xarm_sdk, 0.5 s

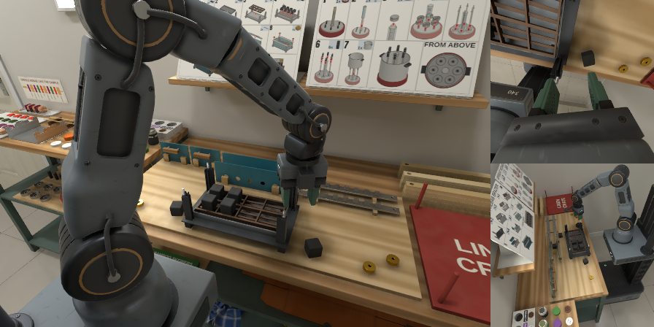R 370 -227 174, 1 0 -100, 43 -90 0, 50. Base. Camera -120 -298 560, 79 32 -52, 36 -93 -3
arm.set_servo_cartesian([369.8, -226.5, 174.4, -180.0, -0.4, 25.2])
arm.set_gripper_position(452)
base.move(0.0, 0.0, 0.0)

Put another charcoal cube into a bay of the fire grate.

arm.set_servo_cartesian([367.1, -275.4, 104.2, -179.9, 0.0, 29.9])
